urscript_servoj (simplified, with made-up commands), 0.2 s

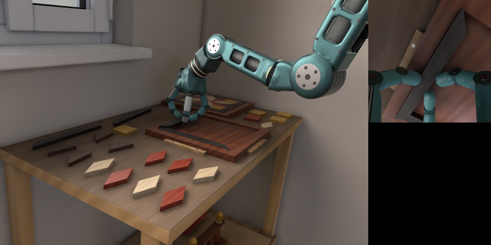R joints -16 12 91 10 -58 165, 515 142 21, 9 4 -100, -87 -48 -10, 26, tips 0 -24 137, 17 10 136, -18 10 136. Torso joints 731. Base. Camera -275 598 308, 83 -47 -30, -47 -88 8
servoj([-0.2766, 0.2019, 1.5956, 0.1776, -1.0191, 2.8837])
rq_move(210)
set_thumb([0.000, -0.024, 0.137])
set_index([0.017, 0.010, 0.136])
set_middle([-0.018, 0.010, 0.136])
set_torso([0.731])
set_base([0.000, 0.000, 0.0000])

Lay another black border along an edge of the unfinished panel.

servoj([-0.2756, 0.1974, 1.5902, 0.1793, -1.0097, 2.8808])
rq_move(236)
set_thumb([0.000, -0.017, 0.133])
set_index([0.016, 0.006, 0.135])
set_middle([-0.018, 0.006, 0.135])
set_base([0.000, 0.000, -0.0002])
